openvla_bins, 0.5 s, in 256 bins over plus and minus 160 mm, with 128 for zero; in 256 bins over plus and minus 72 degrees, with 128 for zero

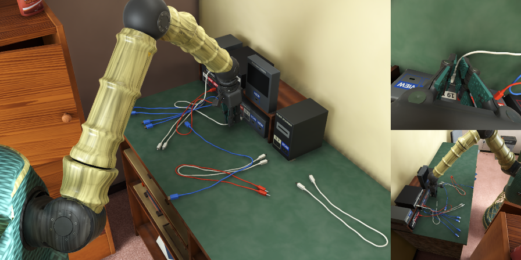R 139 -42 1649, 14 73 67, -49 -53 69, 10. Base. Camera 1862, -3 -78 -62

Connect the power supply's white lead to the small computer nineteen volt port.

131 128 130 127 128 128 0 128 128 128
